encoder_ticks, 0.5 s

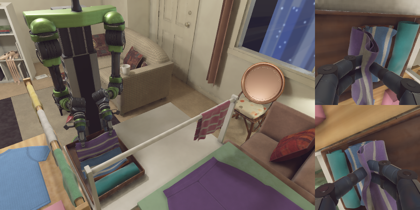R joints -4 -5 127 -22 -59 -164, 552 -254 145, 42 -17 -89, -87 21 -45, 0, tips 0 -9 143, 12 7 145, -12 8 145. L joints -42 10 110 -35 -63 -140, 552 -95 145, 42 -14 -90, 90 -4 43, 0, tips 0 10 144, 12 -8 145, -12 -8 145. Torso joints 551. Base. Camera 1386 -409 1004, -63 50 -59, 60 80 5
2005,1995,3493,1795,1376,185,0,0,-9,143,12,7,145,-12,8,145,1570,2166,3295,1652,1330,452,0,0,10,144,12,-8,145,-12,-8,145,551,0,0,2048

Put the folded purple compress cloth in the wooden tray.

2009,1968,3453,1784,1428,205,0,0,6,135,12,-5,140,-12,-4,139,1566,2147,3253,1639,1368,494,0,0,-6,136,12,5,140,-12,4,139,551,0,0,2048
